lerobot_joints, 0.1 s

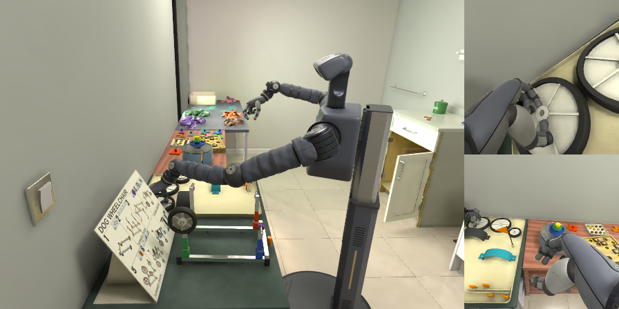R joints 117 82 -104 105 111 -58 25, 510 -331 1126, -5 50 -87, 100 9 0, 27, tips 15 25 125, 24 68 125, 6 67 125, -10 40 66, -22 39 60. L joints 61 14 -50 37 22 -58 50, 761 258 815, 0 0 -100, -90 -44 0, 14, tips 17 -23 106, 18 -61 108, 6 -44 75, -10 -40 66, -21 -39 60. Torso joints 694. Base. Camera -15 1279 1523, 35 -87 -35, -93 -37 1
{"right_j1.pos": 117.4, "right_j2.pos": 82.0, "right_j3.pos": -103.6, "right_j4.pos": 104.6, "right_j5.pos": 110.6, "right_j6.pos": -57.8, "right_j7.pos": 25.5, "right_grip.pos": 28, "right_thumb_x.pos": 15.2, "right_thumb_y.pos": 25.3, "right_thumb_z.pos": 124.5, "right_index_x.pos": 24.0, "right_index_y.pos": 68.0, "right_index_z.pos": 125.3, "right_middle_x.pos": 5.8, "right_middle_y.pos": 67.3, "right_middle_z.pos": 125.1, "right_ring_x.pos": -9.7, "right_ring_y.pos": 40.0, "right_ring_z.pos": 66.1, "right_little_x.pos": -21.5, "right_little_y.pos": 38.8, "right_little_z.pos": 59.8, "left_j1.pos": 61.3, "left_j2.pos": 14.3, "left_j3.pos": -50.4, "left_j4.pos": 37.2, "left_j5.pos": 21.8, "left_j6.pos": -58.4, "left_j7.pos": 49.6, "left_grip.pos": 15, "left_thumb_x.pos": 16.8, "left_thumb_y.pos": -22.8, "left_thumb_z.pos": 106.4, "left_index_x.pos": 18.1, "left_index_y.pos": -61.0, "left_index_z.pos": 107.8, "left_middle_x.pos": 6.4, "left_middle_y.pos": -43.6, "left_middle_z.pos": 74.5, "left_ring_x.pos": -9.8, "left_ring_y.pos": -40.2, "left_ring_z.pos": 66.3, "left_little_x.pos": -21.3, "left_little_y.pos": -39.2, "left_little_z.pos": 59.8, "t1.pos": 694.0, "forward.pos": 0.0, "left.pos": 0.0, "turn_left.pos": 0.0}

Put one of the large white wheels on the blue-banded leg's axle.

{"right_j1.pos": 117.4, "right_j2.pos": 82.1, "right_j3.pos": -103.6, "right_j4.pos": 104.7, "right_j5.pos": 110.6, "right_j6.pos": -57.8, "right_j7.pos": 25.5, "right_grip.pos": 29, "right_thumb_x.pos": 15.4, "right_thumb_y.pos": 25.4, "right_thumb_z.pos": 124.5, "right_index_x.pos": 24.0, "right_index_y.pos": 68.0, "right_index_z.pos": 125.3, "right_middle_x.pos": 5.8, "right_middle_y.pos": 67.4, "right_middle_z.pos": 125.1, "right_ring_x.pos": -9.7, "right_ring_y.pos": 40.0, "right_ring_z.pos": 66.1, "right_little_x.pos": -21.3, "right_little_y.pos": 38.7, "right_little_z.pos": 59.9, "left_j1.pos": 61.5, "left_j2.pos": 15.1, "left_j3.pos": -50.1, "left_j4.pos": 39.5, "left_j5.pos": 22.1, "left_j6.pos": -60.3, "left_j7.pos": 49.5, "left_grip.pos": 0, "left_thumb_x.pos": 17.8, "left_thumb_y.pos": -34.1, "left_thumb_z.pos": 102.9, "left_index_x.pos": 19.7, "left_index_y.pos": -54.1, "left_index_z.pos": 103.1, "left_middle_x.pos": 6.4, "left_middle_y.pos": -43.6, "left_middle_z.pos": 71.5, "left_ring_x.pos": -9.8, "left_ring_y.pos": -40.2, "left_ring_z.pos": 63.3, "left_little_x.pos": -20.8, "left_little_y.pos": -39.2, "left_little_z.pos": 56.8, "t1.pos": 694.0, "forward.pos": 0.0, "left.pos": 0.0, "turn_left.pos": 0.0}
